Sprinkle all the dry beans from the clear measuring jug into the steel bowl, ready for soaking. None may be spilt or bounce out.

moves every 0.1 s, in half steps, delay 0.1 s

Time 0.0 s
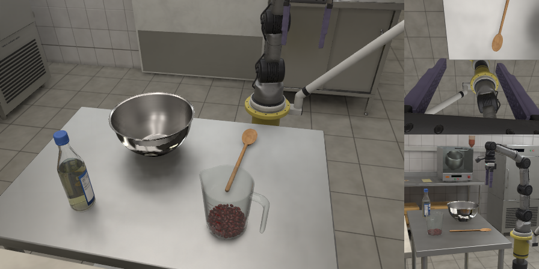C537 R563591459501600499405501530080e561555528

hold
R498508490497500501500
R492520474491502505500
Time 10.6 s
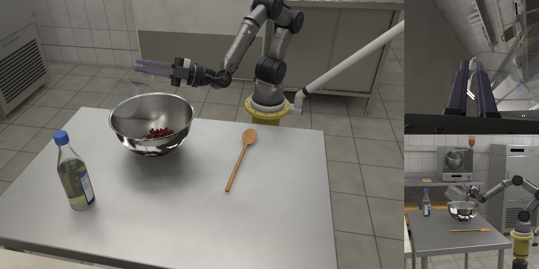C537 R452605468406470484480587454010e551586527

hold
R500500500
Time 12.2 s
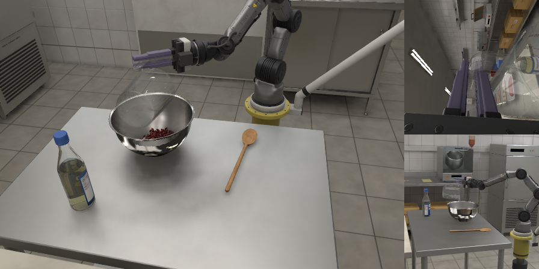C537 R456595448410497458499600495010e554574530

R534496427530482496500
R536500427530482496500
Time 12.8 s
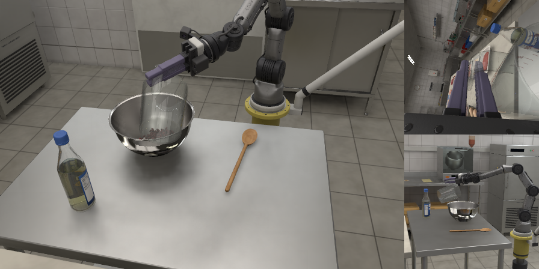C537 R469595423420519442500595531010e552566523

R550518426530480503500
R552522427529478505500
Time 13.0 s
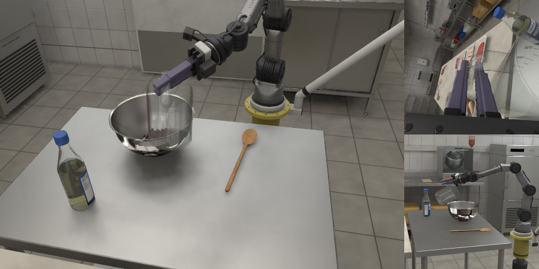C537 R476598413426527438496590544010e551563516

R553524428529478505500
R555526429531478505500
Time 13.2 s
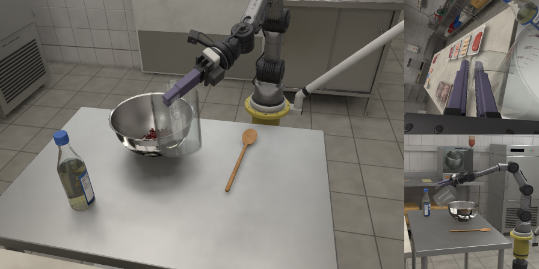C537 R480600407430531436492586551010e550563514

R556530431530478507500
R556534436527476508500
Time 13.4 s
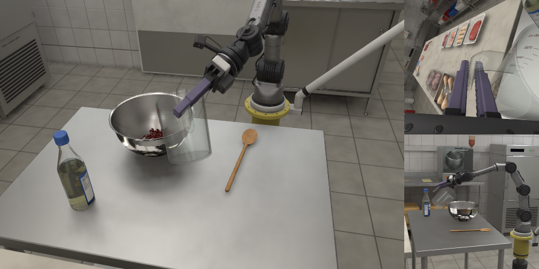C537 R486603399434537435486579560010e550563509

R557536440526476510500
R557536443528476511500
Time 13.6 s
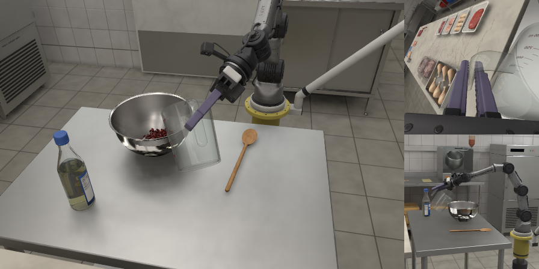C537 R494608390440543433475570567010e550565501

R556540447527476513500
R554542450525476512500
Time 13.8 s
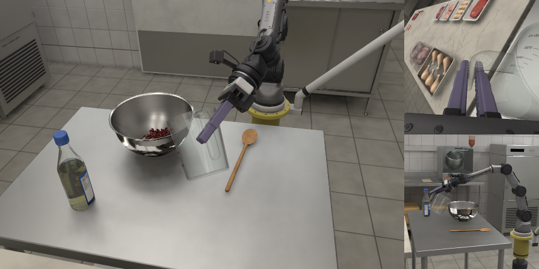C537 R499611386443547433469563571010e551566498

R554544455525476514500
R554546461524476515500
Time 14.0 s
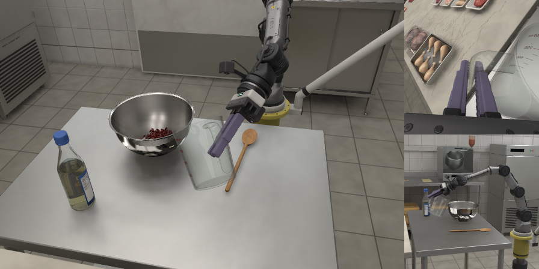C537 R505616380446551432459555573010e551568494

R551548466522476515500
R547548469522476515500
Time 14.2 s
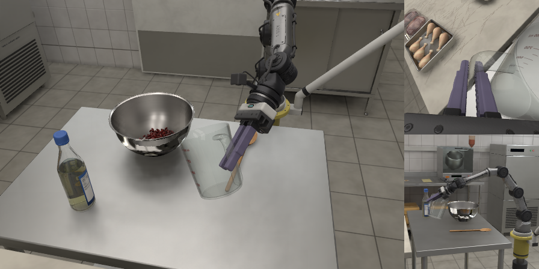C537 R511621376449553432450545573010e553570490

R545550475521474516500
R544554481520474518500
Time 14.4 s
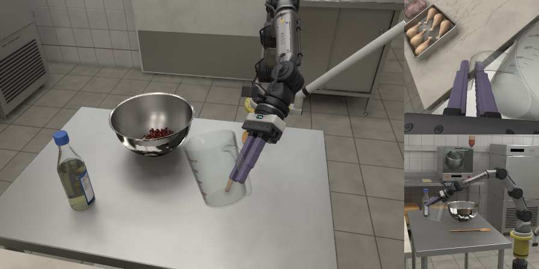C537 R517628372453557432438534571010e554573485

R541556488520474518500
R536554493520474518500
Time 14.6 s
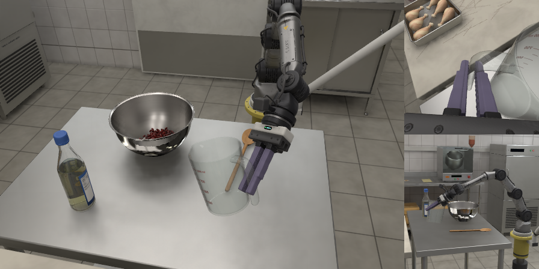C537 R522635371456559432429524566010e555575482

R532554497518474519500
R528558502517476521500
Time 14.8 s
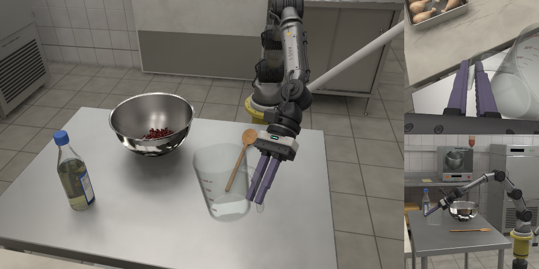C537 R526641370459560432421514560010e556576481

R522560506513478519500
R516560508510480516500
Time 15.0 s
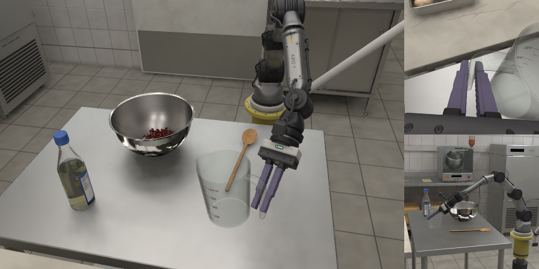C537 R528646371459560431417507555010e557577480

R508554506507488510500
R503544504
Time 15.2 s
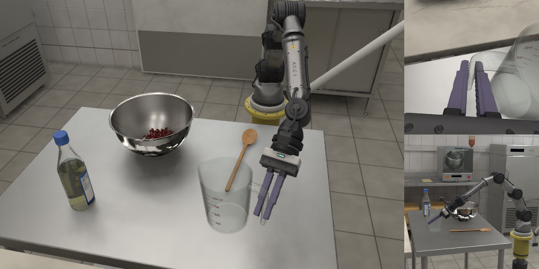C537 R529652371461561431413501549010e557579479

R499530502
R500516500
